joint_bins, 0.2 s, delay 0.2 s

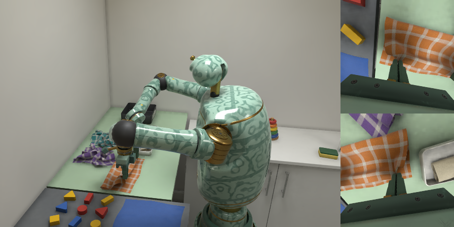R joints 111 23 -112 105 -111 83 56, 472 -80 48, 0 0 -100, 0 -100 0, 2. L joints 119 23 -123 107 -102 72 58, 474 99 51, 1 0 -100, 1 -100 0, 2. Torso joints 228. Base. Camera 128 1188 857, 13 -91 -40, -99 -15 3

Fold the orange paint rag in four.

124 128 126 134 122 125 136 0 125 128 126 134 121 125 138 0 128 128 128 128
